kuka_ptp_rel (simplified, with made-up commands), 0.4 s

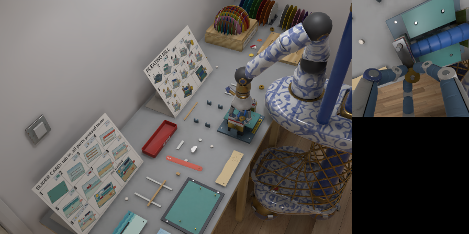R joints -103 29 -57 130 40 40 158, 259 277 122, -1 1 -100, -78 -63 0, 19, tips 0 -14 144, 16 5 145, -20 5 146. Torso joints 580. Base. Camera -139 1261 1290, 42 -54 -73, -84 -53 -9

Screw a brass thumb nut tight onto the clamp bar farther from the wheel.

PTP_REL {A1 -2.06, A2 1.59, A3 -2.42, A4 -0.04, A5 1.92, A6 1.11, A7 4.64}
GRIP(3.7)
SET_thumb({thumb_x -1.0, thumb_y -0.8, thumb_z 0.2})
